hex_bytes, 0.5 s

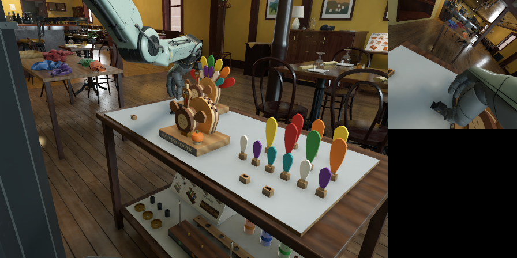R -83 318 1203, 0 100 -1, -45 1 89, 38, tips 19 27 148, 31 85 150, 8 85 150, -13 48 80. Base. Camera 420, 0 38 93, 100 -1 0

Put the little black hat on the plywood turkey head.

8048008F1800800800A9D800800800800800800800800800800800800800800800
